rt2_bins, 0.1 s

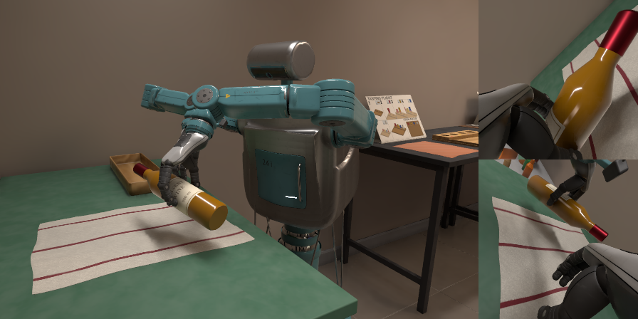R 465 -122 82, 1 0 -100, 95 31 1, 44, tips 15 18 124, 21 76 125, 4 76 125. L 638 52 109, 1 17 -99, -100 1 -1, 54, tips 18 -12 124, 21 -81 125, 4 -81 126. Base. Camera 1109 599 365, -75 -62 -24, -63 77 0

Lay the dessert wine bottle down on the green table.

0 128 128 128 128 128 128 138 128 128 128 128 128 128 128 128 128 128 118 127 140 128 127 151 128 128 128 128 128 128 128 128 128 128 128 128
